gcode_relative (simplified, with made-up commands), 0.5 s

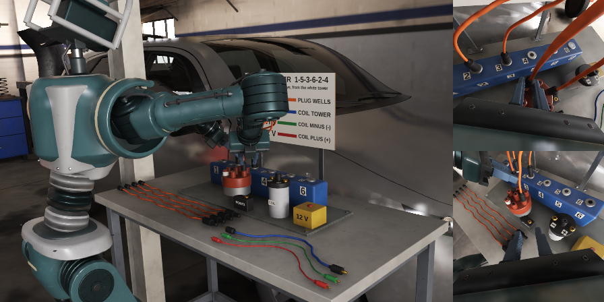R 436 -177 1018, 45 54 -72, 77 -64 0, 27. L 552 -5 993, 60 -34 -72, -50 -86 -1, 15. Base. Camera -446 -1093 1330, 64 74 -22, 74 -67 -5

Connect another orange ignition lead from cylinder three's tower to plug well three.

T1 G91 G1 X0.0 Y-0.7 Z0.8
T2 G91 G1 X0.1 Y1.0 Z-7.0 A-0.5 B0.5 C0.0 S0.2
